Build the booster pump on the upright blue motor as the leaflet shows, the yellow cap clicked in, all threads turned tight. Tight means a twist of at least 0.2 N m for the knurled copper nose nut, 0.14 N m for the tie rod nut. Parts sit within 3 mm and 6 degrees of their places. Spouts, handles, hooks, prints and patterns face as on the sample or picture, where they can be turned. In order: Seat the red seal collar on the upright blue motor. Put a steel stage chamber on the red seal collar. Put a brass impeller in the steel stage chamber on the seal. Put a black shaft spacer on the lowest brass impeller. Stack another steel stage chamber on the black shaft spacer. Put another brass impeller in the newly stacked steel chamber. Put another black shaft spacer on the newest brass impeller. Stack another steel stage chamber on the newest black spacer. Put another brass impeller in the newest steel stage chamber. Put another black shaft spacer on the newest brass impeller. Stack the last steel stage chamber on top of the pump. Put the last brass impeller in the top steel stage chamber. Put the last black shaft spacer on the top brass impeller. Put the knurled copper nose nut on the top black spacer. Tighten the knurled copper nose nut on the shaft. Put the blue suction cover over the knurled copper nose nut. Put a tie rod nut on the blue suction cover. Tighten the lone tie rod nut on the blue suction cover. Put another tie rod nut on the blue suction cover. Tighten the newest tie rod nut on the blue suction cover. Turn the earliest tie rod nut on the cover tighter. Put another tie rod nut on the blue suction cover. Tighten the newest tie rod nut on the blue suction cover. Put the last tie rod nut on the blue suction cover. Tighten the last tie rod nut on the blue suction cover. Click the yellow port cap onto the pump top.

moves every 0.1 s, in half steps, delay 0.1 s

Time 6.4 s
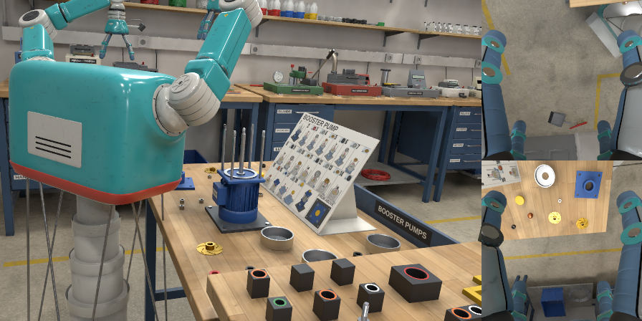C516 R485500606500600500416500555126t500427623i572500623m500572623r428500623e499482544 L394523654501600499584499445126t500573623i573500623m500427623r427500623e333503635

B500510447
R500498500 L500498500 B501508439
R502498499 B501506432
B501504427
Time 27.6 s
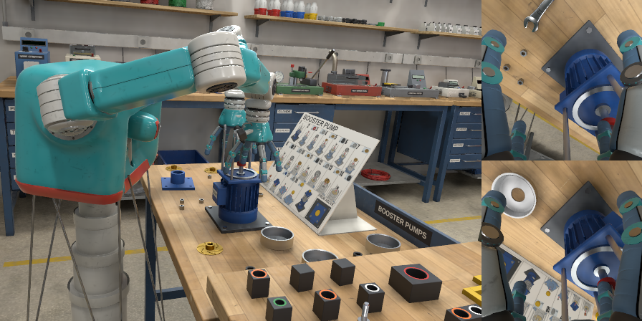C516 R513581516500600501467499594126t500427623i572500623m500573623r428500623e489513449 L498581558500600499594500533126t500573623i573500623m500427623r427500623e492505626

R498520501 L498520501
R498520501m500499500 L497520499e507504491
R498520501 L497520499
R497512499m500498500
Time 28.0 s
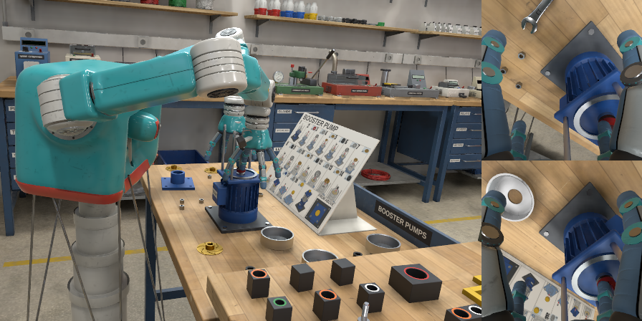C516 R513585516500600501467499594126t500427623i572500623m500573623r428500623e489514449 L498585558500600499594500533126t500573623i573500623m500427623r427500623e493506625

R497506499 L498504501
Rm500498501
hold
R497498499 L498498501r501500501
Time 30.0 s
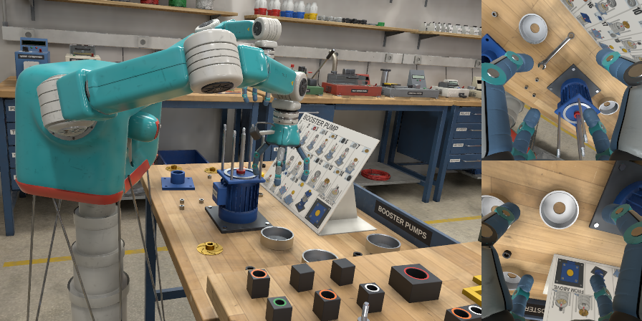C516 R529584500500600500521500598099t500442624i554500624m500554624r446500624e488514443 L522545596499600499595501532077t500549624i542500624m500458624r459500623e474501649

R502606495500506500500t500500499i504500499m500504499r496500499 L555498588502500499500t500491500i488500500m500512500r512500500
R500600496 L555500586t500491500i488500500m500512500r512500500
R501580497 L555502586t500488500i494500500m500506500r506500500e502508504
R500556500499500498500t500499500i503500500m500503500r497500500 L555506586501500497500t500487500i495500500m500505500r505500500
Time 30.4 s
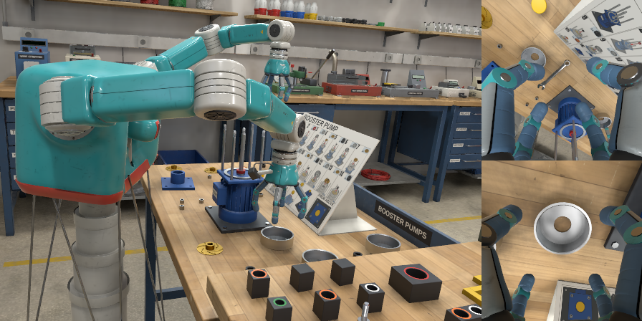C516 R530605499499600500524500597101t500443623i557500623m500557623r443500623e491526444 L534545615499600499595501532054t500538624i529500624m500471624r471500624e474504651

R498528501 L555510586t500493499i497500499m500503499r502500499
L555518586502500499500t500493498i487500496m500513496r513500496
L553528582t500496500i499500500m500501500r501500500
L548538575t500493498i492500497m500508497r508500497
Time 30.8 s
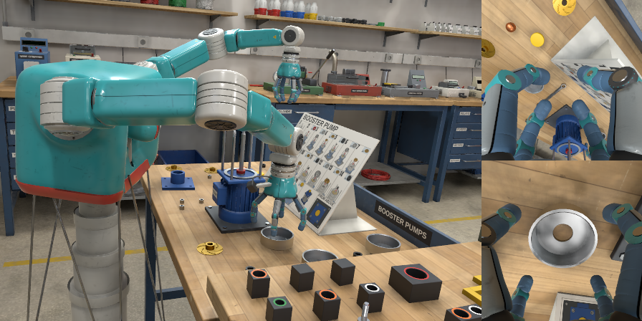C516 R530609500500600500524500597103t500442623i558500623m500558623r442500623e492528445 L547550634500600499595501533036t500528622i521500622m500479622r479500622e478508650

L539554564t500499501i505500502m500495502r495500502
L529570551i504500501m500496501r496500501
L517584530t500501501
L505596513
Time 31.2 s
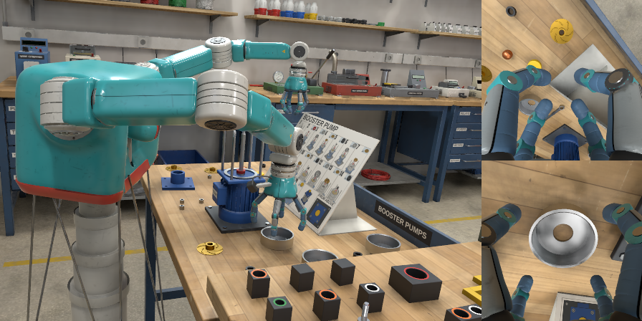C516 R530609499500600500524500597103t500442623i558500623m500558623r442500623e492528445 L554562644500600500595500533038t500526623i524500623m500476623r476500623e482514649

L499600503
L498600501
L497602499e506536504
L497602499500502500500e506536500
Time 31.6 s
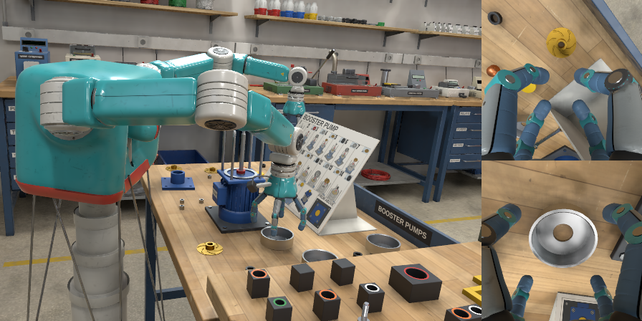C516 R530609499500600500524500597103t500442623i558500623m500558623r442500623e491528445 L554585645500600500594500533039t500526623i526500623m500474623r474500623e483523651

L497596499
R498498501 L496590500
L497576499
L498552501
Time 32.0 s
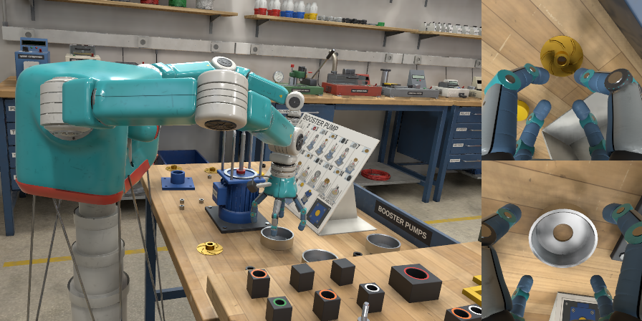C516 R530609500500600500524500597103t500442623i558500623m500558623r442500623e492528445 L554606645499600500595501532039t500526623i526500623m500474623r474500623e485532651

L497526499
hold
hold
hold
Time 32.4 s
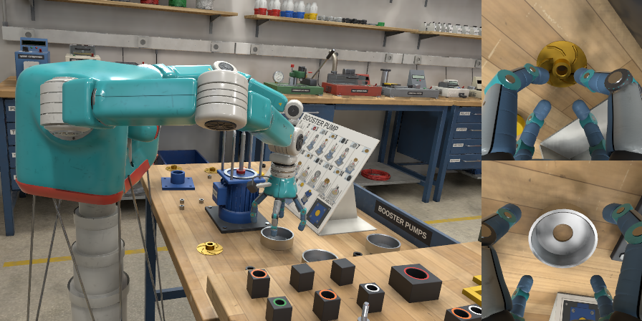C516 R530609500500600500524500597103t500442623i558500623m500558623r442500623e492528445 L554612645500600500595500532039t500526623i526500623m500474623r474500623e486535650

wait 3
L498496501
hold
hold
R499518503e505510511
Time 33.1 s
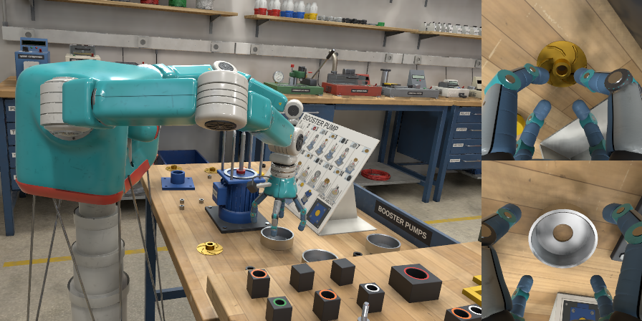C516 R530609500500600500524500597103t500442623i558500623m500558623r442500623e492528445 L554612645500600500595500532039t500526623i526500623m500474623r474500623e486535650

R500536504t500506500i496500500m500496500r504500500e507520517
R500536504t500514500i488500500m500488500r512500500
R501524502i488500500m500488500r512500500
R500510500t500508500i488500500m500488500r512500500
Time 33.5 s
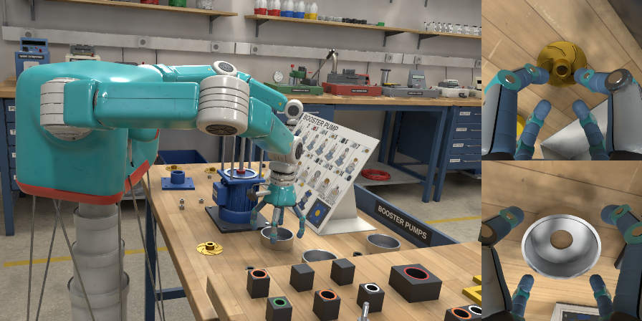C516 R530616500500600500524500597088t500451623i552500623m500552623r448500623e492532447 L554612645500600500595500532039t500526623i526500623m500474623r474500623e486535650

Ri490500500m500490500r510500500
Rt500497501i493500500r507500500
Rt500504500i484500498m500483498r516500498
Rt500511499i477500496m500475496r524500496
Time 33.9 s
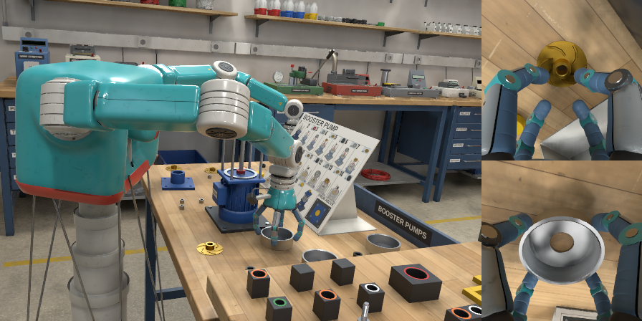C516 R530617500500600500524500597081t500453623i546500623m500547623r453500623e492533447 L554612645500600500595500532039t500526623i526500623m500474623r474500623e486535650

Ri476500495m500476495r525500495
hold
hold
R498470501
R498440501
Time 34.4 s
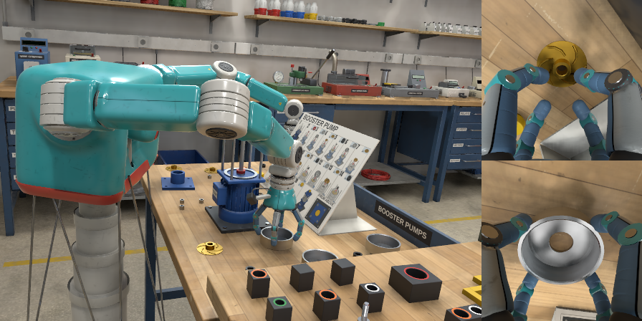C516 R530617500500600500524500597078t500454623i545500623m500545623r454500623e492533447 L554612645500600500595500532039t500526623i526500623m500474623r474500623e486535650

R499408503
R495390504500498500500e488438492 L498496501
R494384507500496500500e485434495
R492384512500496500500e485440500
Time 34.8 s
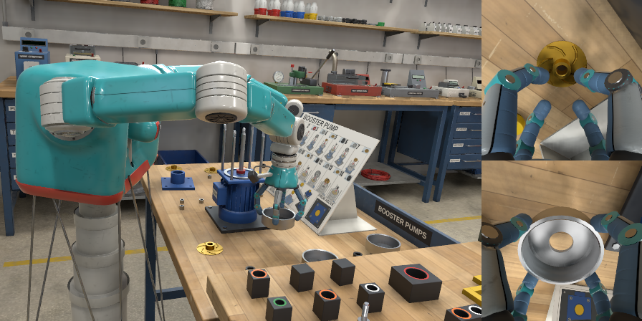C516 R530600501500600500523500597078t500454623i545500623m500545623r454500623e491523445 L554612645500600500595500532039t500526623i526500623m500474623r474500623e486535650

R491386515500494500500e484444504
R488386518500492500500e484446509
R483388522500490500500e483450511
R480390525500488500500e483452516
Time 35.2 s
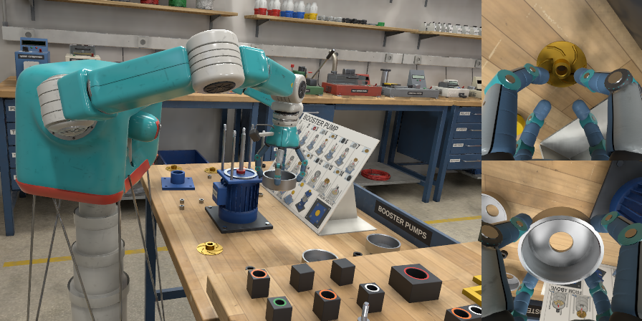C516 R528576504500600500519500598078t500454623i545500623m500545623r454500623e487510445 L554612645500600500595500532039t500526623i526500623m500474623r474500623e486535650

R476394531500486500500e483454522
R473396539500482500500e484458530
R466402549500478500500e485462537
R459412558500474500500e485464543
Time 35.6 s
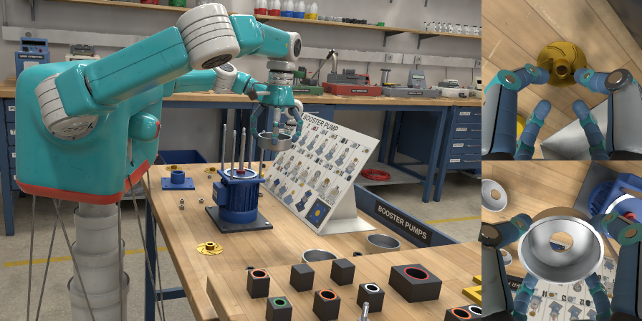C516 R522551512500600500505500600078t500454623i545500623m500545623r454500623e483498452 L554612645500600500595500532039t500526623i526500623m500474623r474500623e486535650

R450428568500468500500e488470550
R445450577500464500500e490480554
R444488579500464500500e496494554
R447522571500468500500e502506547
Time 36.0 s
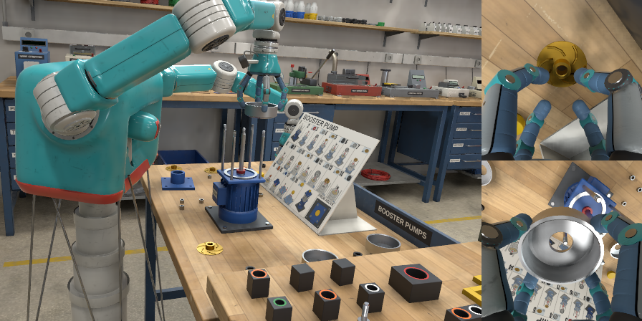C516 R512538527500600500481500598078t500454623i545500623m500545623r454500623e481493464 L554612645500600500595500532039t500526623i526500623m500474623r474500623e486535650

R463542547500478500500e507514527
R479544524503488501500e511516511
R492526507
R496506502500500500500
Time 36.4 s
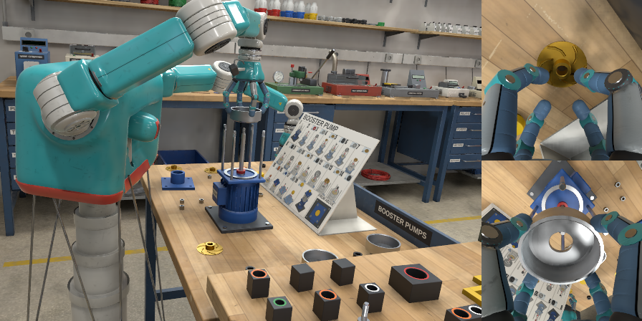C516 R505547536499600500467500594078t500454623i545500623m500545623r454500623e482496467 L554612645500600500595500532039t500526623i526500623m500474623r474500623e486535650

hold
hold
R500510500 L501510508
R500530500t500509499i478500496m500478496r523500496 L504522516
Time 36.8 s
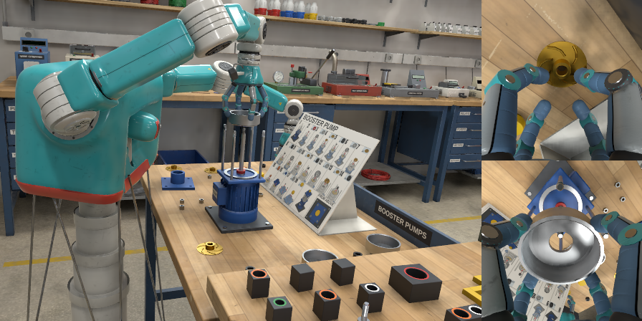C516 R505548536500600500467500594078t500454623i545500623m500545623r454500623e482496468 L554612645500600500595500532039t500526623i526500623m500474623r474500623e486535650

R500548500 L503530512
R498560501t500508499i480500496m500479496r522500496 L500530506t500496500i496500500m500504500r504500500
R496568500 L499524503t500488500i488500500m500512500r512500500
R497570499m500480497e513528501 L500514500t500488500
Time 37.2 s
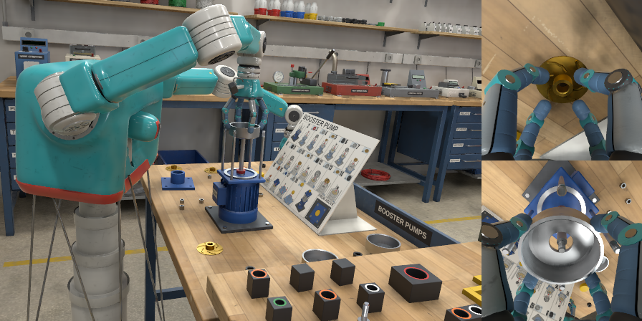C516 R505558536500600500467500594078t500454623i545500623m500545623r454500623e485501467 L555618647500600500595500532038t500525623i526500623m500474623r474500623e487540649

R498564501i480500497r521500497e510524503 L500504500t500489500i488500500m500512500r512500500
R496556502e510524503 Lt500496499i494500498m500506498r506500498
R498538501 Lt500492496i489500494m500512494r512500494
R500522500t500506500i485500498m500485498r516500498 Lt500488492i483500489m500519488r518500488
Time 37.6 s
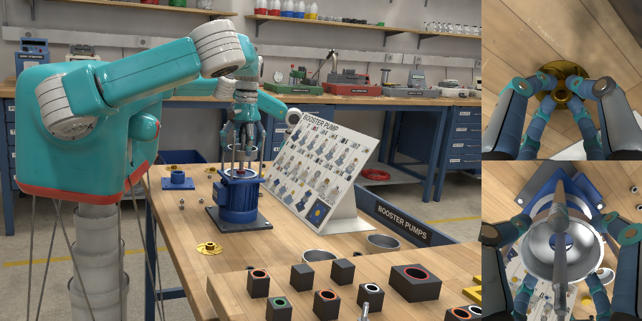C516 R505573536500600500467500594078t500454623i545500623m500545623r454500623e488507467 L555620647500600500595500532018t500515624i515500624m500484624r484500624e488541648

Rt500502500i495500500m500495500r506500500 Lt500487492i482500489r519500489
Rt500499500i501500500m500501500r499500500 Li483500490
Rt500498500i502500500m500502500r498500500 Lt500488493r517500490
Rt500497500i503500500m500503500r497500500 Li484500491
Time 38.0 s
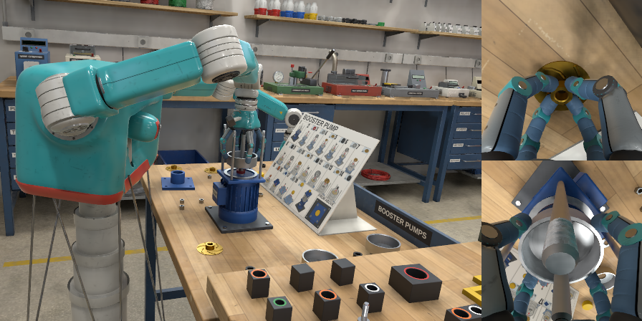C516 R505576536500600500467500594081t500453623i546500623m500547623r453500623e488509467 L555620647500600500595500532015t500514622i514500622m500485622r485500622e488541648

Rt500495500i506500500m500505500r495500500
Rt500495500i507500500m500506500r495500500
Rr496500500
hold
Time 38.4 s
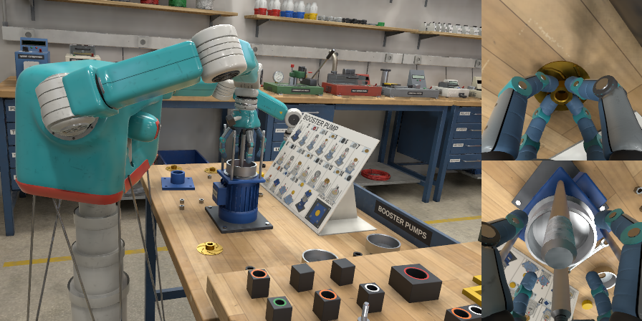C516 R505576536500600500467500594091t500447623i552500623m500552623r448500623e488509467 L555620647500600500595500532015t500514622i514500622m500485622r485500622e488541648

hold
Rm500501500
R497492499 L498492501
R497472499 L498470501
R498446501 L498444501
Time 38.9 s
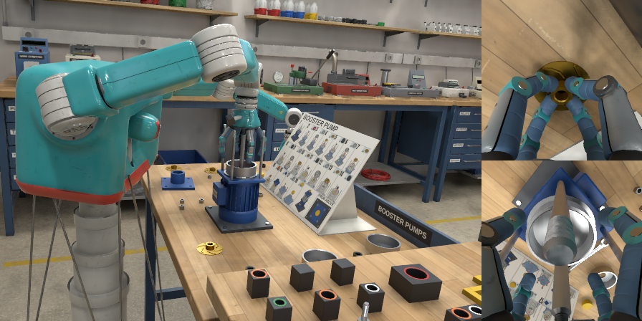C516 R505574536500600500467500594093t500447623i554500623m500553623r447500623e488508467 L555618648500600500595500532015t500514622i514500622m500485622r485500622e487540649

R498420501 L500416500
R497404499t500504500i496500500m500496500r504500500e480456498 L500398500
R499400487t500512500i489500500m500489500r511500500e477454492 L500390500
R501408471i489500500m500489500r511500500e480460478 L498390501
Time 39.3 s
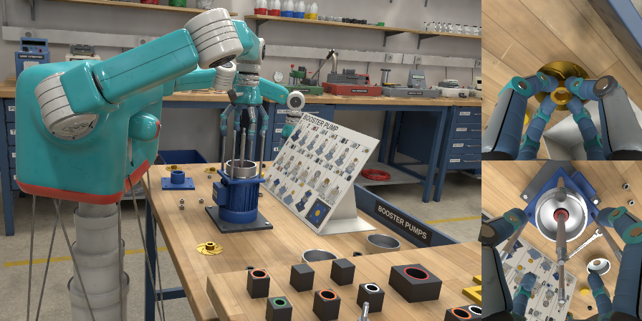C516 R505555535500600500467500594086t500451624i550500623m500550623r450500623e484499466 L555598648500600500595500532015t500514622i514500622m500485622r485500622e485530651

R504434442i489500500m500489500r512500500 L500390500
R506464415t500504500i488500500m500488500r512500500 L499390498
R507494400500502500500t500506500i488500500m500488500r512500500 L499390498
R507514400t500512500i488500500m500488500r512500500e488508408 L496390495
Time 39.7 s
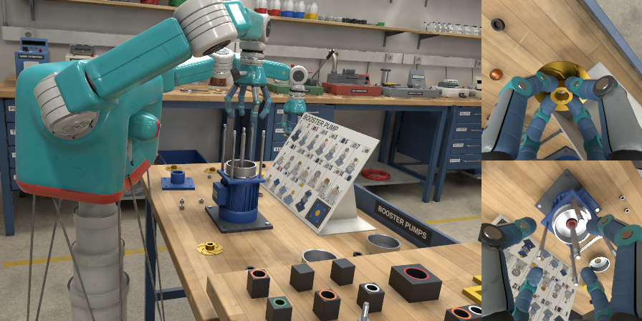C516 R507546522500600500467500595066t500459624i539500623m500538624r462500623e482496456 L555578647500600500595500532015t500514622i514500622m500485622r485500622e483523651

R507530402t500512500i489500500m500489500r511500500e486514413 L491394482
R507540406t500511500i494500500m500494500r506500500e486522417 L484400466
R506552413i495500500m500495500r504500500e487528425 L475414445
R505560418500502500500t500504498i495500498m500494498r506500498e486532430 L469426430500498500500
